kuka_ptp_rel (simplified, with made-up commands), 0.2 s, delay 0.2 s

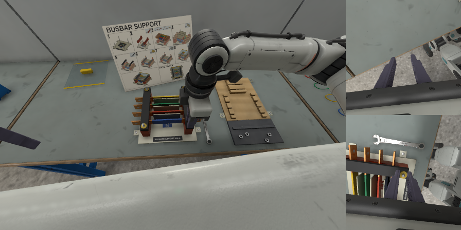R joints 84 34 -83 124 88 -96 5, 338 -101 85, 0 0 -100, -100 9 0, 19. L joints 132 91 -119 128 -83 101 15, 310 390 141, 0 0 -100, -39 -92 0, 41. Torso joints 323. Base. Camera 138 -10 470, 52 -7 -85, -14 -99 0

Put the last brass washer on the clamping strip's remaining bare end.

R: PTP_REL {A1 0.32, A2 0.09, A3 -0.97, A4 -0.03, A5 -0.18, A6 0.80, A7 -0.05}
R: GRIP(29.4)
